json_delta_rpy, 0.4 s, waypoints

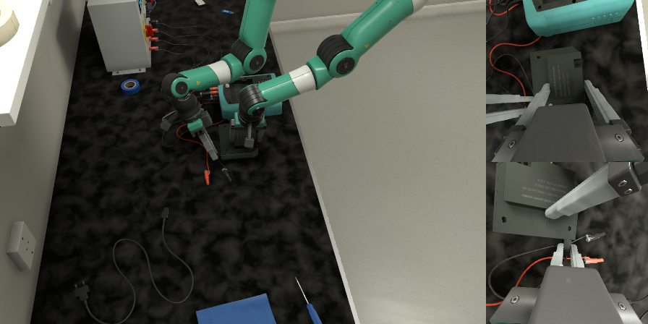R 265 -301 24, 7 39 -92, 90 38 23, 14. L 197 -221 45, -31 -21 -93, -37 93 -9, 70. Base. Camera 1167 111 1074, -63 -22 -74, -29 95 -4

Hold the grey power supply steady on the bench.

{"right": {"position": {"x": -5.3, "y": 11.6, "z": -0.8}, "rotation": {"roll": 0.3, "pitch": 0.2, "yaw": 0.2}, "grip": 0.00}, "left": {"position": {"x": 0.2, "y": -0.2, "z": 0.3}, "rotation": {"roll": -0.1, "pitch": -0.1, "yaw": 0.0}, "grip": 0.65}, "base": {"forward": -0.1, "left": 0.1, "turn_left": 0.0}}
